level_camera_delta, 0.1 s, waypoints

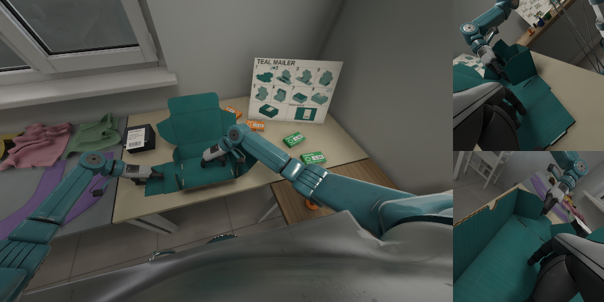R -61 600 334, -1 100 1, -100 -1 -8, 53, tips 16 -2 124, 15 90 126, 6 44 70. L -315 612 260, 13 99 3, -97 13 -22, 36, tips 16 -10 109, 16 -80 110, 6 -44 74. Base. Head -13 56. Camera 617, 0 82 57, 100 0 0

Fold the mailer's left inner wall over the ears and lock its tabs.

R504516499499500499485t499510501i500495500m500500500 L507498502500500498485t499496498i500500500m500500500 B500500500 E497500
